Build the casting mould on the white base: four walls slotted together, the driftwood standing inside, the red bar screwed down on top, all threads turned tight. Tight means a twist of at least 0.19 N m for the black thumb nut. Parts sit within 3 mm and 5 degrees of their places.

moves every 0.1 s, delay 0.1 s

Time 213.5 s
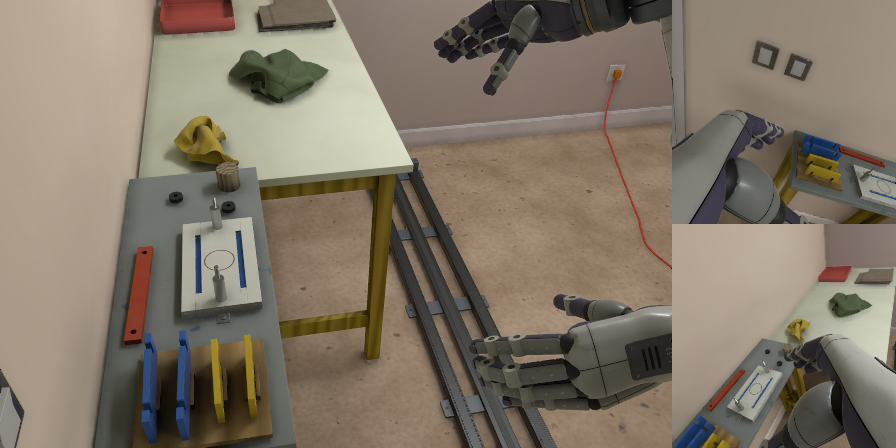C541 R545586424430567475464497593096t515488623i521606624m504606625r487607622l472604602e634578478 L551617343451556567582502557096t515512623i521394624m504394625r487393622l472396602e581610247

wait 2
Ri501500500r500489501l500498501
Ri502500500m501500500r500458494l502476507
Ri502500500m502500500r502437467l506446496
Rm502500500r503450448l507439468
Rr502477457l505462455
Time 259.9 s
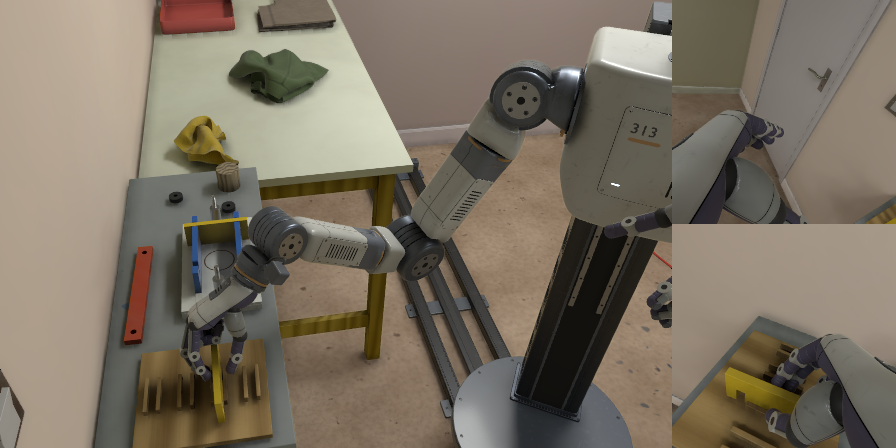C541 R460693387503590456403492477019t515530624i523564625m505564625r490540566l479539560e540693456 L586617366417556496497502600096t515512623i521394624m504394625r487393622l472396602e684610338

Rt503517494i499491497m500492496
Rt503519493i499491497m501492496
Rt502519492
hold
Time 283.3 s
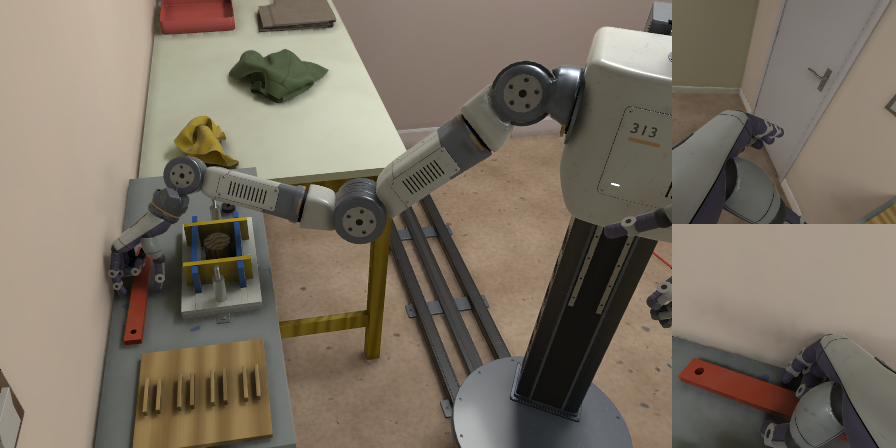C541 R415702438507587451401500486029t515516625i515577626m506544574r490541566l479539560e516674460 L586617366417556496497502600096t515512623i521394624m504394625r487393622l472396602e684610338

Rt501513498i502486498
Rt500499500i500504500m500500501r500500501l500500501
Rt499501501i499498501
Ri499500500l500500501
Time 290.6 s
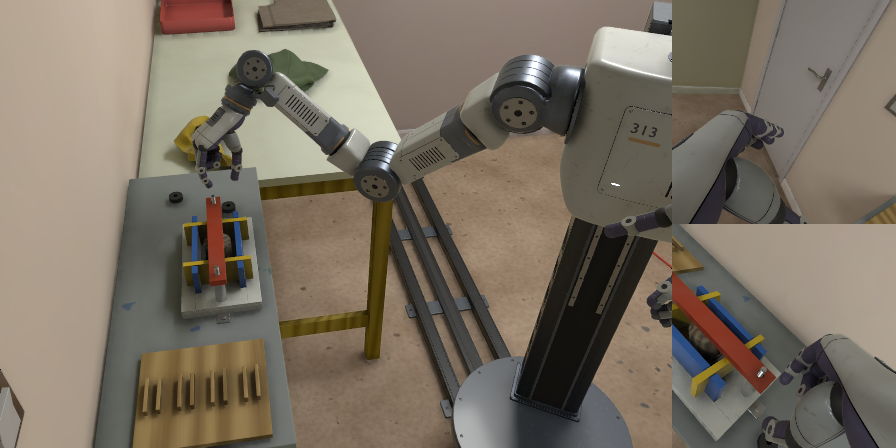C541 R448679492505599485415497447023t515520624i515573625m506544574r490540566l479539559e529679498 L586617366417556496497502600096t515512623i521394624m504394625r487393622l472396602e684610338

R501539516510491504500
R501532507507494503500
R500521502504497502500
R500510500
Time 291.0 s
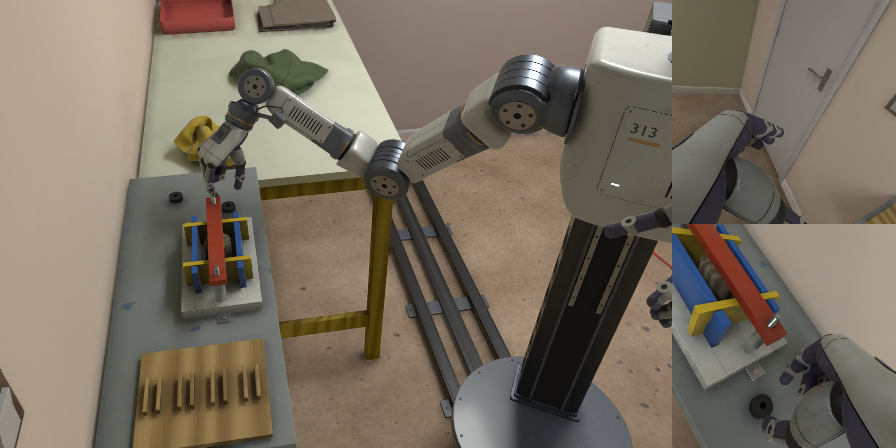C541 R448693499501600499423500437023t515520624i515573625m506544574r490540566l479539559e534681502 L586617366417556496497503600096t515512623i521394624m504394625r487393622l472396602e684610338

hold
hold
hold
R500506499500499500500
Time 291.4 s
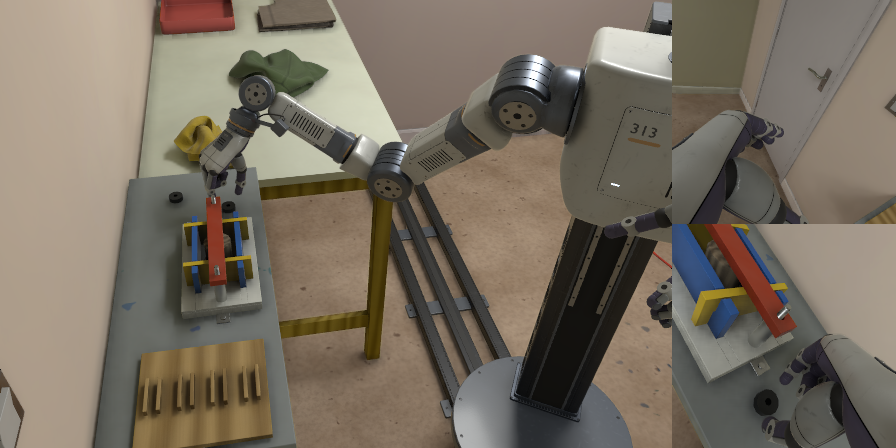C541 R448696499500600500423500436023t515520624i515573625m506544574r490540566l479539559e535682502 L586617366417556496497503600096t515512623i521394624m504394625r487393622l472396602e684610338

R499513498
R500518498
R500516499
R500510500
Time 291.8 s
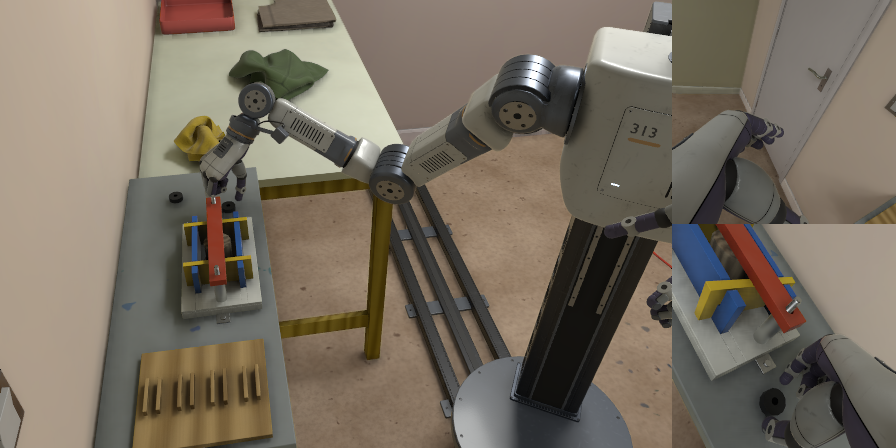C541 R448700499500600500424500435023t515520624i515573625m506544574r490540566l479539559e536683501 L586617366417556496497502600096t515512623i521394624m504394625r487393622l472396602e684610338

R500504500
hold
hold
R500500500t500505500i500496500
hold
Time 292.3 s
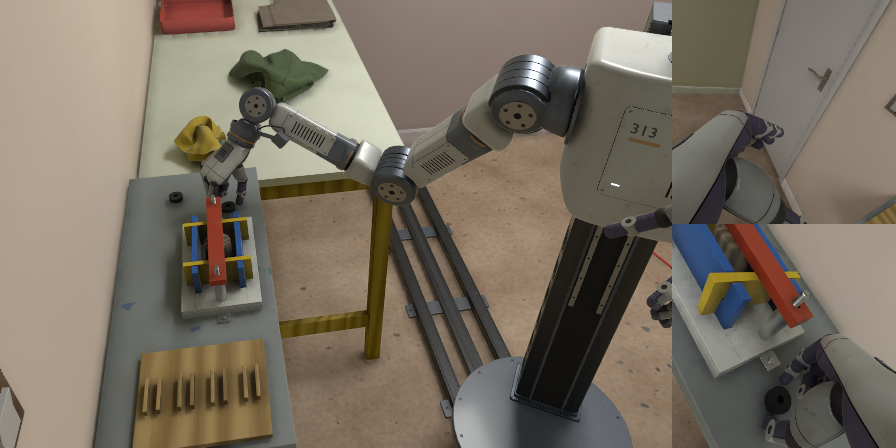C541 R448702499500600500424500435023t515520624i515573625m506544574r490540566l479539559e537684501 L586617366417556496497502600096t515512623i521394624m504394625r487393622l472396602e684610338

Rt500505500i500496500
Rt500504500i500496500
Rt500504500i500496500
Rt500504500i500496500
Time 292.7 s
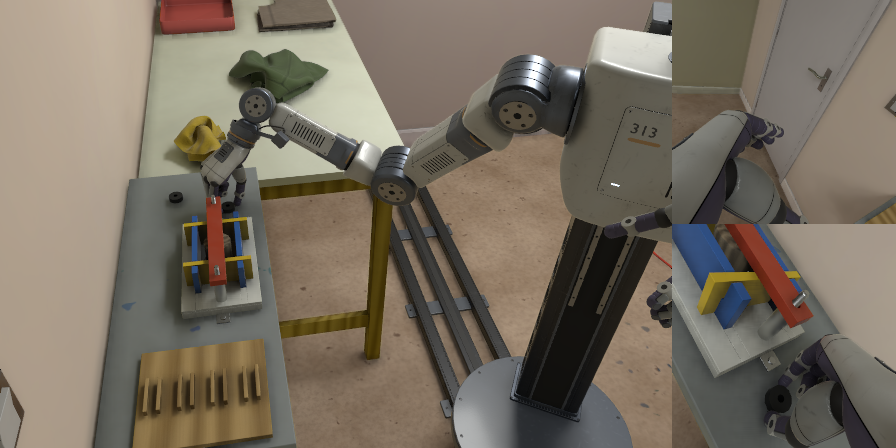C541 R448702499500600500424500435015t515526625i515569625m506544574r490540566l479539559e537684501 L586617366417556496497502600096t515512623i521394624m504394625r487393622l472396602e684610338

Rt500502499i500498499
Rt501508498i501492498m500500498r500500498l500500499
Rt501514496i502487496m500500497r500500497l500500497
Rt501515496i502485496m500500497l501500497
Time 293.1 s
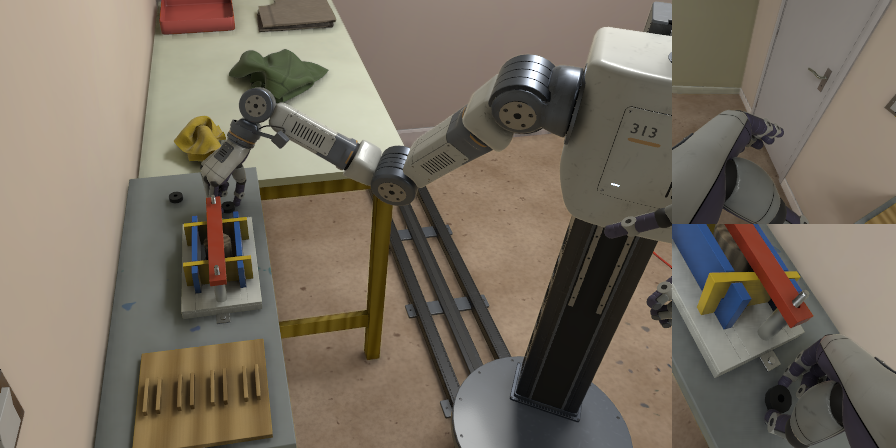C541 R448702499500600500424500435013t515528624i516567625m506544573r490540565l478539559e537684501 L586617366417556496497502600096t515512623i521394624m504394625r487393622l472396602e684610338

Rt501515496m500500497r500500497
Rm500500497r500500497l501501498
Rm500500497l501501498
Rm500500497r500500497l500500498
Rm500500497l500500498
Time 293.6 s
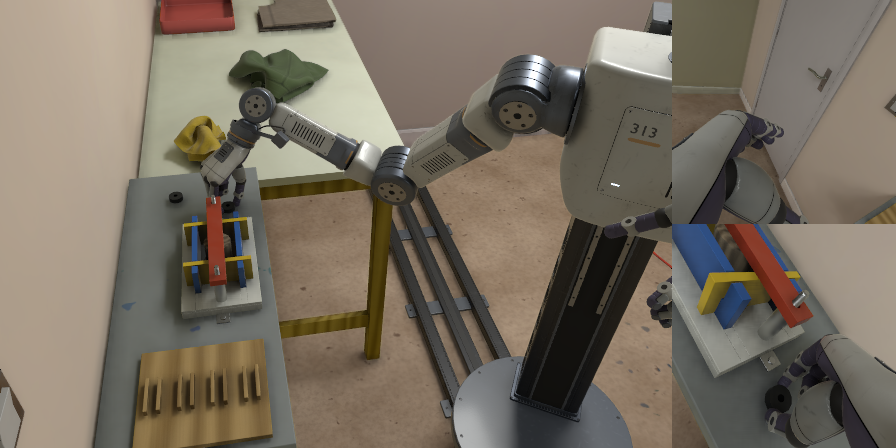C541 R448702499500600500424500435012t515529624i516567625m506544569r490540561l479540555e537684501 L586617366417556496497502600096t515512623i521394624m504394625r487393622l472396602e684610338

R500498500500499500500m500500497r500501497l500500498
R500490500499497500500
R500479500499494500500m500501497r500501498l500501498
R499468497500489500500
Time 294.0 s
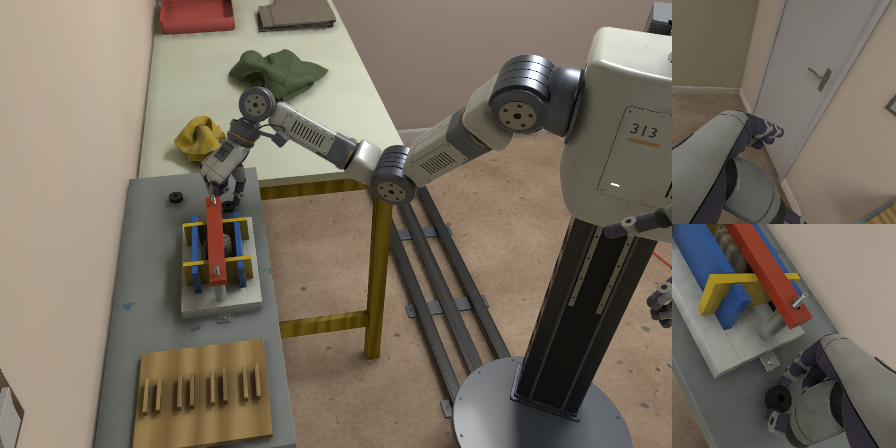C541 R448701499500600500425500434012t515529624i516567625m506544565r490541558l479540552e537683501 L586617366417556496497502600096t515512623i521394624m504394625r487393622l472396602e684610338

R499461494500483500500
R498460490500480500500r500501499
R498463486500480500500e479474510
R497467481500480500500e482472514
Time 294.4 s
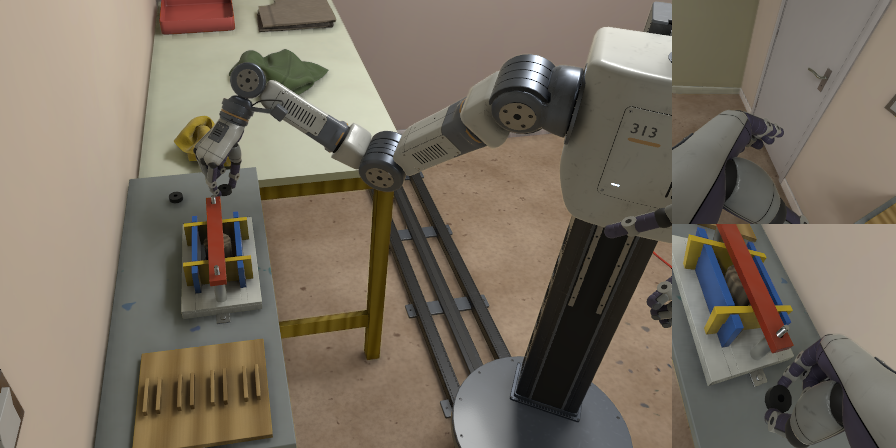C541 R447687497499600500439499421012t515529624i516567625m506545563r490541557l478541551e530676504 L586617366417556496497503600096t515512623i521394624m504394625r487393622l472396602e684610338

R497471476500480500500r499502499l500501500e485469518
R496478470499480500500e486470516
R495486466499481499500e486475508
R496497472499487499500e489486500
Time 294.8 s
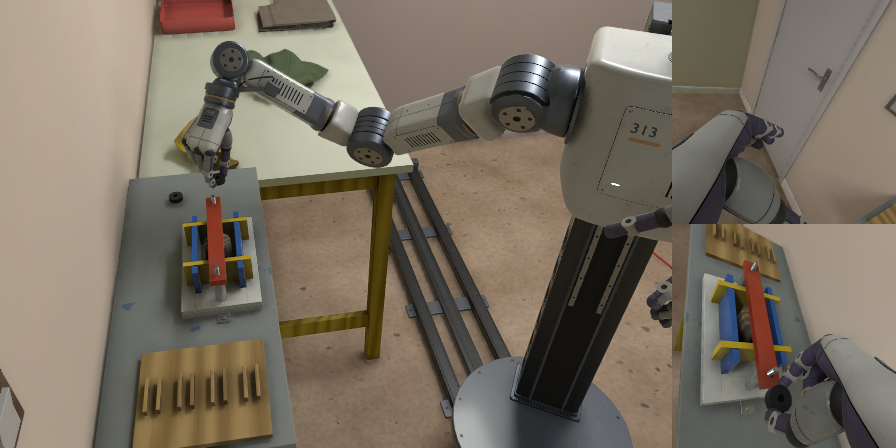C541 R446676488499600500462500407012t515529624i516567625m506545563r490543556l478542551e524665510 L586617366417556496497503600096t515512623i521394624m504394625r487393622l472396602e684610338

R497504481500492500500
R499506492
hold
R500501500499500500500
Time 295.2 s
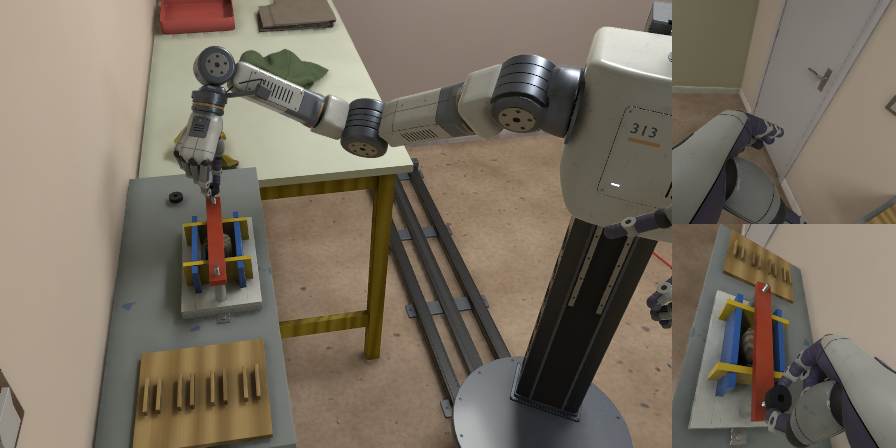C541 R445676480500600500475500403012t515529624i516567625m506545563r489543556l478542551e521661510 L586617365417556496497502600096t515512623i521394624m504394625r487393622l472396602e684610338

hold
hold
R500501500
R500503500
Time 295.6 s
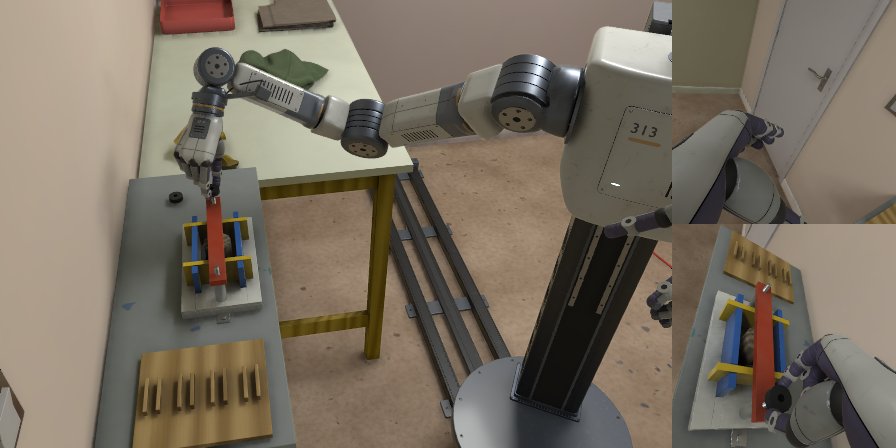C541 R445676480500600499475499403012t515529624i516567625m506545563r489543556l478542551e521662510 L586617366417556496497502600096t515512623i521394624m504394625r487393622l472396602e684610338

R499505500501500500500
R499506500
R500506500
R500507500
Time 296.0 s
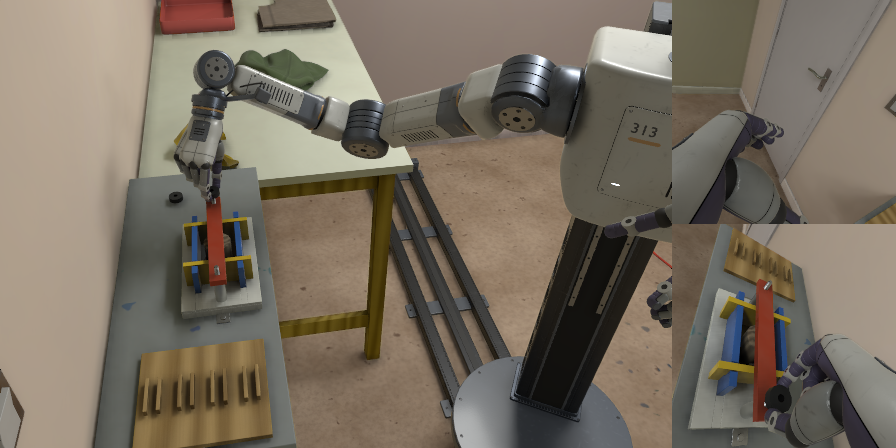C541 R445678480500600500475500403012t515528624i516566625m506545563r489543556l478542551e521662509 L586617366417556496497503600096t515512623i521394624m504394625r487393622l472396602e684610338

R500507500
R500506500
R500505500
hold
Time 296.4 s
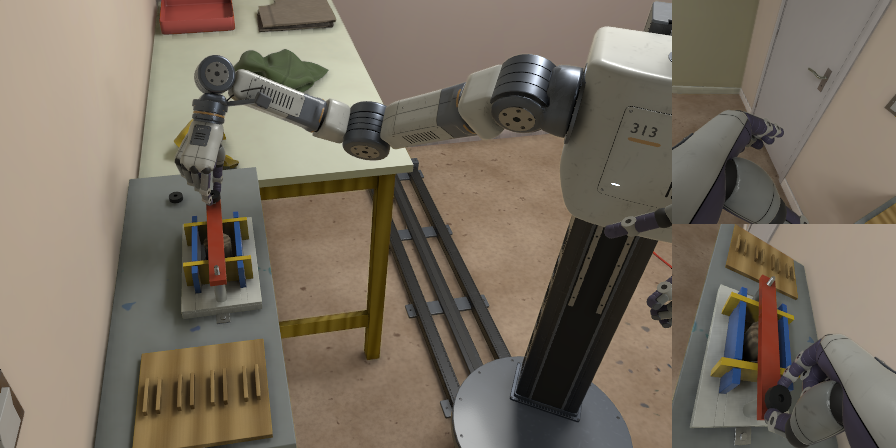C541 R445680480500600500475500403012t516528624i516566625m506545563r489543556l478542551e522663509 L586617366417556496497503600096t515512623i521394624m504394625r487393622l472396602e684610338

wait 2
Rt500511497i501490497
R499502499500500499500t500504499i500496499
R500502501t500499500i500501500
R500502503t500497500i500503500
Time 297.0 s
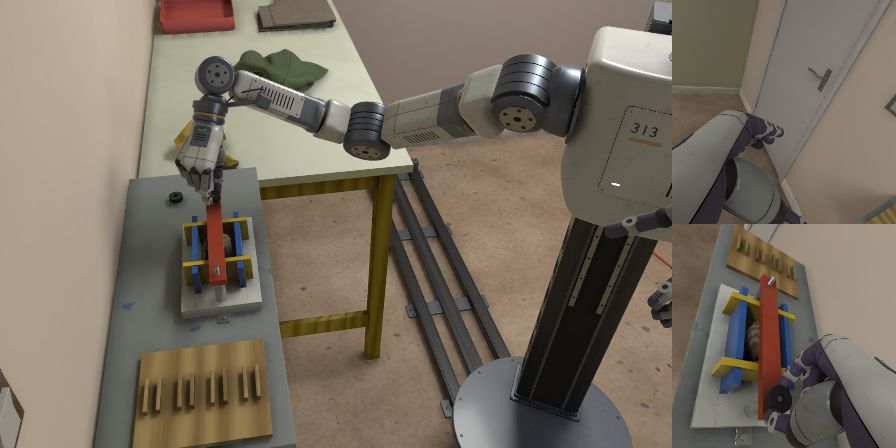C541 R445681480500600500475500403013t515527624i515567625m506545563r489543556l478542551e522663509 L587617366417556496497503600096t515512623i521394624m504394625r487393622l472396602e684610338

R501502505t500497500i500503500
R500501505
R496501507
R491501510
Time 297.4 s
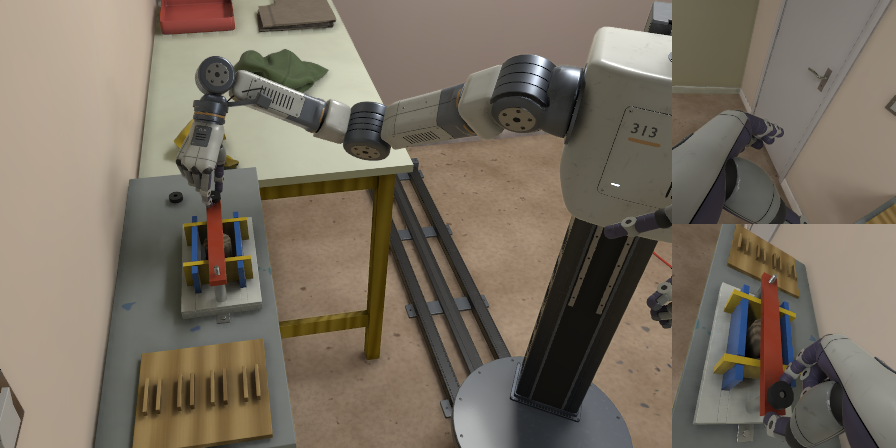C541 R445681481501600500475500403019t515524624i515572625m506545563r489543556l478542551e522663510 L586617365417556496497502600096t515512623i521394624m504394625r487393622l472396602e684610338

R491501515i501497500
R495501518i501495500
R502501519
R509501517i501492499
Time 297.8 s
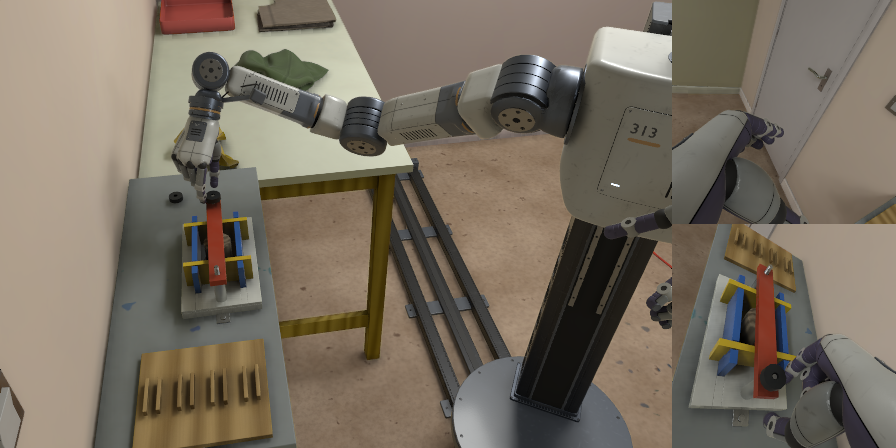C541 R442681486501600499475500403021t515524624i515576626m506545563r489543556l478542551e520660510 L586617365417556496497502600096t515512623i521394624m504394625r487393622l472396602e684610338

R515501512i502490499
R519501506i503490499
R521500498i503494499e515509510
R517500491e515505512
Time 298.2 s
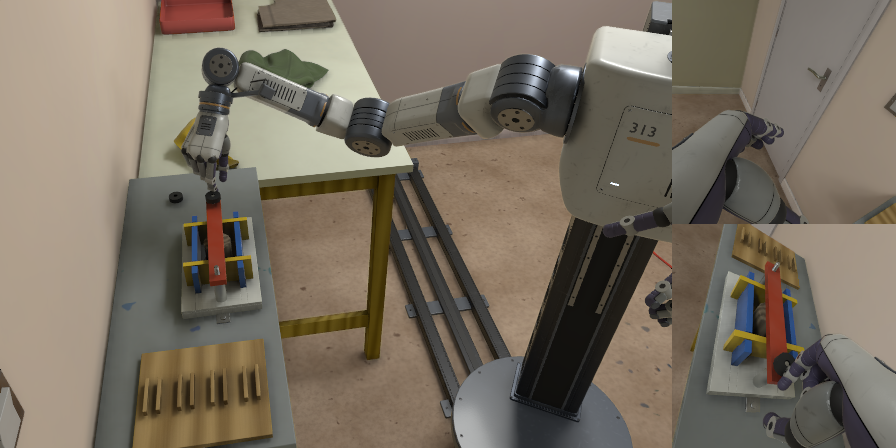C541 R447681491501600500474500403016t515524624i516565624m506545563r489543556l478542551e523662512 L586617366417556496497503600096t515512623i521394624m504394625r487393622l472396602e684610338

R510501485i501502500e510503509
R504501483t500499500i499504501m500499503r500498502l500499502
R497501483i498506501m500499505r500498504l501498503
R491500485i498508502m500499505r500499504
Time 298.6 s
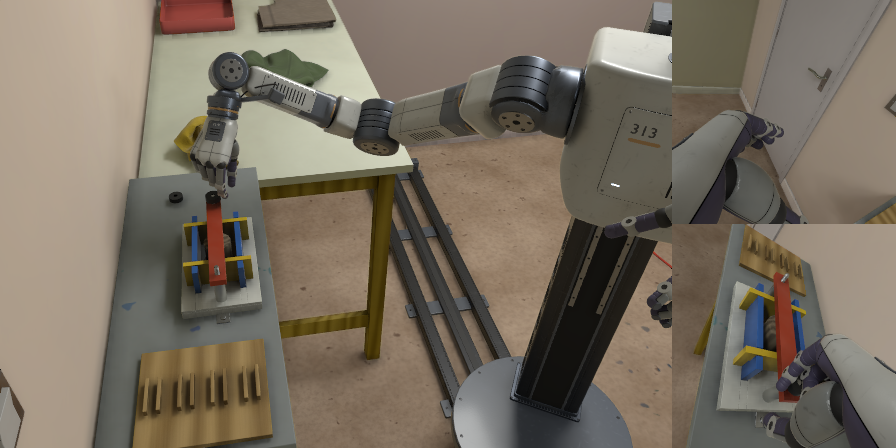C541 R451681485501600500475500403015t515524624i517564624m506544564r490542557l478542552e527664515 L586617366417556496497503600096t515512623i521394624m504394625r487393622l472396602e684610338

R485500489t500499500i498508501r500500502l501499502
R482501495i498509501r500500501
R479501503i497506501l500500501
R483502509500501500500r500500501
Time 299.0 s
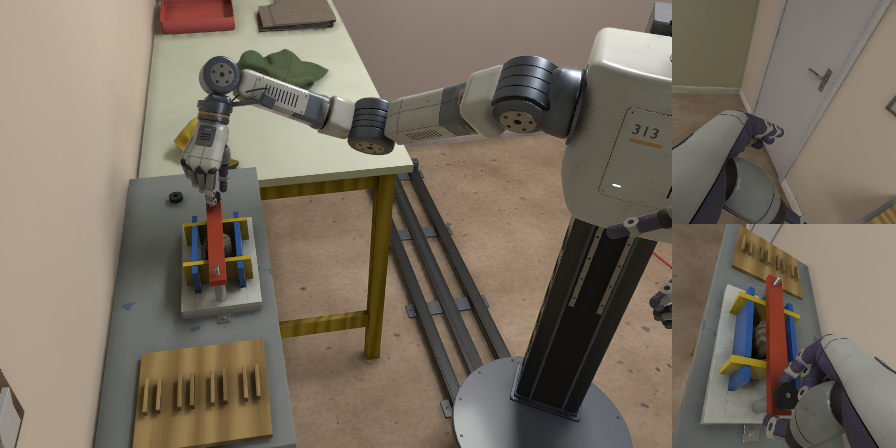C541 R446681481501600500476500403021t515523624i515574625m506543568r490541560l478540554e524662513 L587617365417556496497502600096t515512623i521394624m504394625r487393622l472396602e684610338

R489500514i499498500
R496500516i500496499
R503499517i501495499
R509500515i502494499
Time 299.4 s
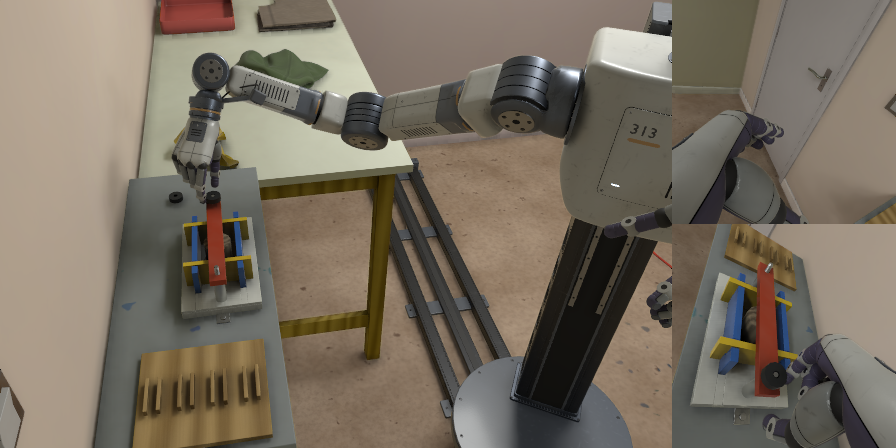C541 R442682486501600500475500403022t515522624i514575626m506543568r490542561l478540555e521659512 L586617365417556496497502600096t515512623i521394624m504394625r487393622l472396602e684610338

R514501511i502493499
R519501506i502491499
R522501498i502492499
R520501491i502498500
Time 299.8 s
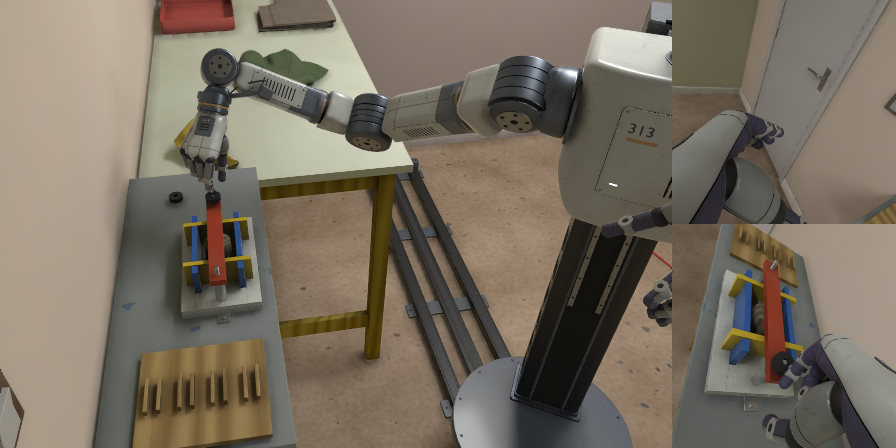C541 R446682491501600499474500404018t515522624i515566624m506543568r490542561l478540555e524661515 L586617366418556496497503600096t515512623i521394624m504394625r487393622l472396602e683610338

R512501484i501501501
R504502482i500503501
R496502483i500505501
R491501485i499507501
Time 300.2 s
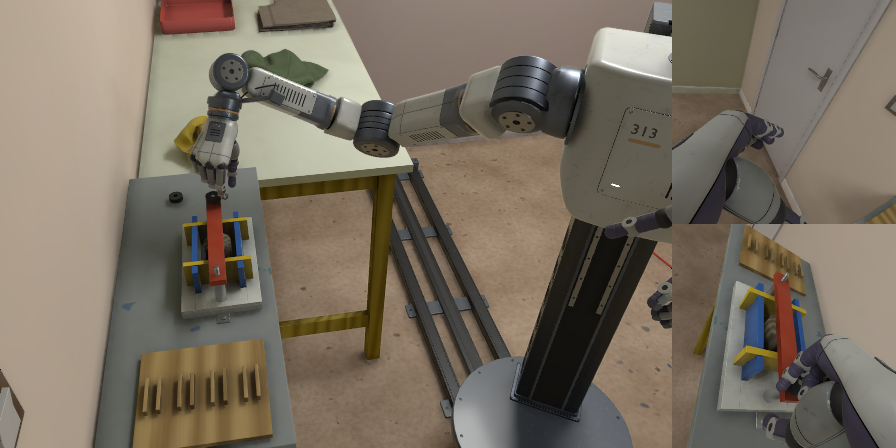C541 R451682485501600500475500403016t515523624i517563624m506543568r490542561l478540555e527665515 L586617365417556496497502600096t515512623i521394624m504394625r487393622l472396602e684610338

R486500489i499508501
R482500494i498509502
R479500502i498509502
R481502509i498503500
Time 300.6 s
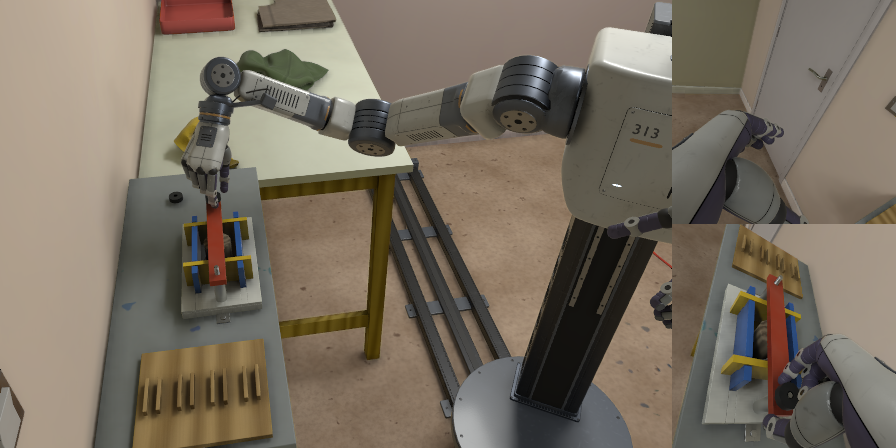C541 R447682481501600500475500403021t515523624i516573626m506543568r490542561l478540555e524663512 L587617365417556496497502600096t515512623i521394624m504394625r487393622l472396602e684610338

R489501515i498500500
R496501517i498497499
R502500517i499496499
R508500515i501493499
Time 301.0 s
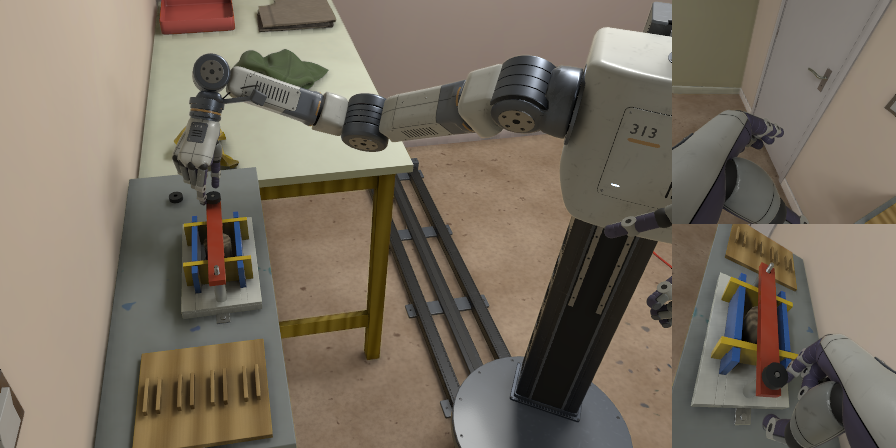C541 R442682486501600500475500403023t515522624i513577626m506543568r490542561l478540555e521660512 L586617366417556496497503600096t515512623i521394624m504394625r487393622l472396602e684610338

R514500511i502492499
R519500506i502490499
R521500499i503487499
R524500492i503483498
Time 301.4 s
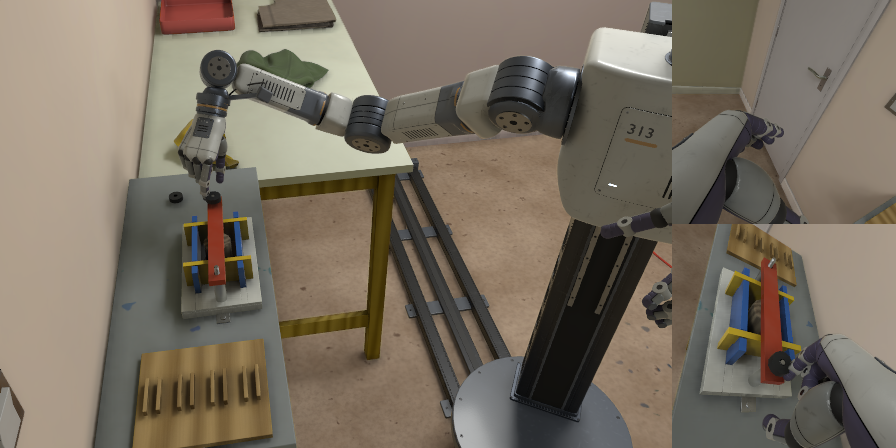C541 R444682490499600500472499404025t515522624i512582626m506543568r490542561l478540555e524661514 L585617366418557496497503600096t515512623i521394624m504394625r487393622l472396602e684610338

R524499485i504480498
R524499480i505478497
R521499477i505478496
R508492498500500501500t500497500i505483497m500500502r500500502l501500502 B500500500
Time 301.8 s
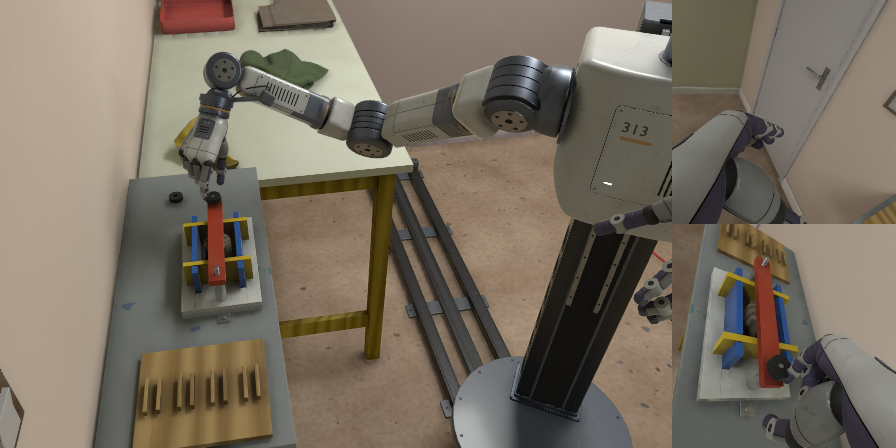C541 R444682488498600499467498406022t515522624i513575626m506543568r490542561l478540555e526664514 L584617367418557496497503600096t515512623i521394624m504394625r487393622l472396602e683610339

Rm500499503r500499503l501499503
Rm500500505r500498503
Ri502498499m500501503r500499503l500499502
Ri500506501m500500502l500500502
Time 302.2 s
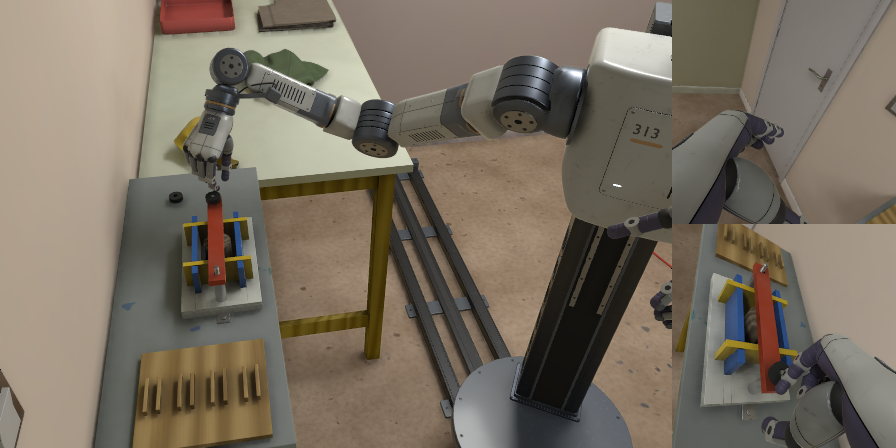C541 R447679488497600499466498406017t515520624i518559623m506543572r490540564l479539558e526664514 L588617365417556496497502600096t515512623i521394624m504394625r487393622l472396602e683610338

R496502499t500501500i498511502m500500501
R499496497501498499500i498514503m500500501r500500501
R499493492501497499500i497517504
R497493485501495499500i497517503
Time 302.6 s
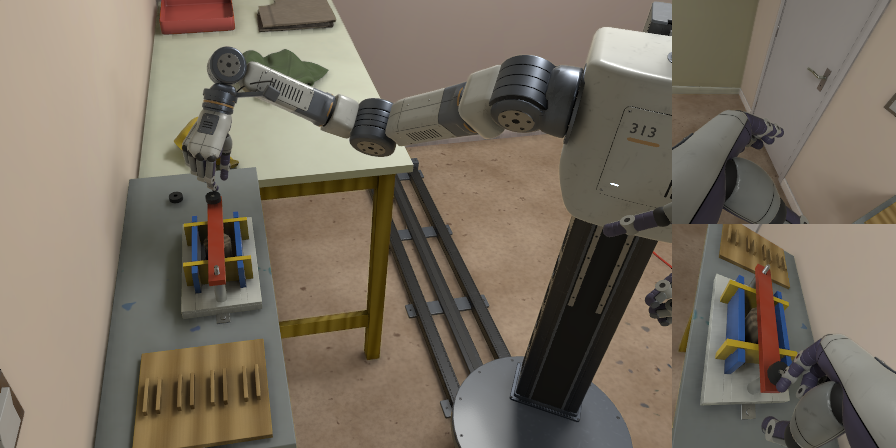C541 R446679488498600499468499405019t515520624i517564623m506543574r490540566l478539559e525664514 L586617366417556496497503600096t515512623i521394624m504394625r487393622l472396602e683610339

R494498480501494498500i497515502
R495502481501493498500i499501500
R497505485500495498500i501496499
R499511492500497499500i501495499
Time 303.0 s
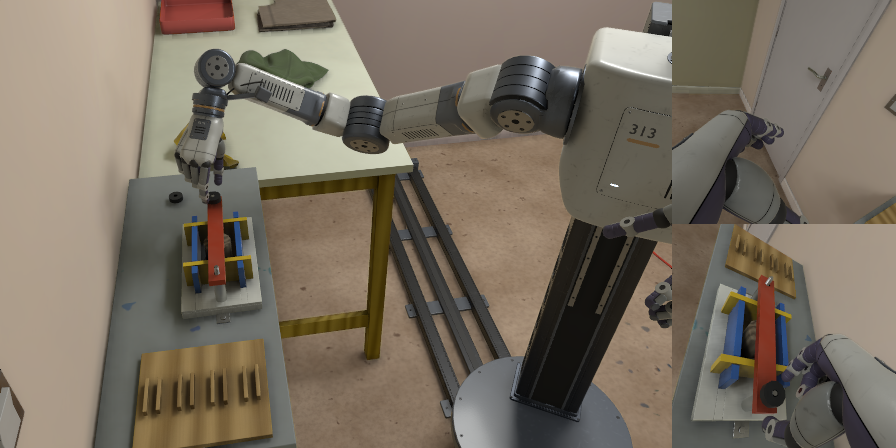C541 R445678481500600501476501403025t515520624i514578626m506543574r490540566l478539560e522661512 L586617366418556496497502600096t515512623i521394624m504394625r487393622l472396602e683610339

R500512497
R500509500
R500504500
hold
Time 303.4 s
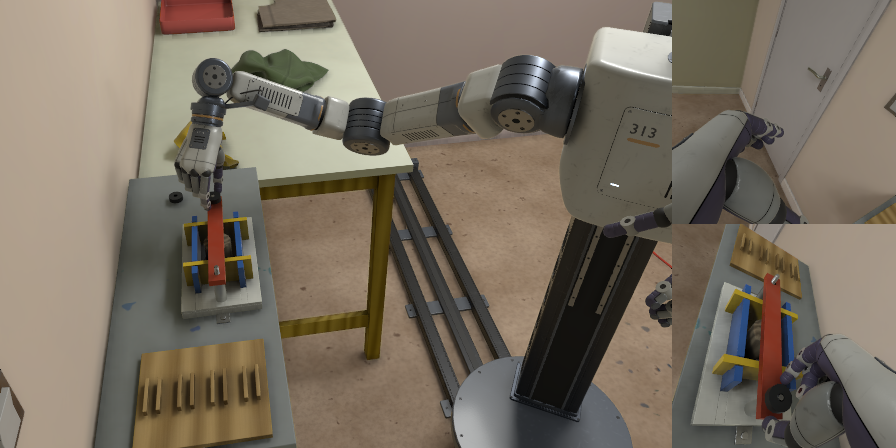C541 R445682480501600501478501403023t515520624i515574625m506543574r490540566l478539560e521661511 L586617366417556496497503600096t515512623i521394624m504394625r487393622l472396602e683610339

hold
R501498502500501501500t500502500i500498500
R502497504499503501500
R503498505t501508499i501493499m500500498r500500498l501500498
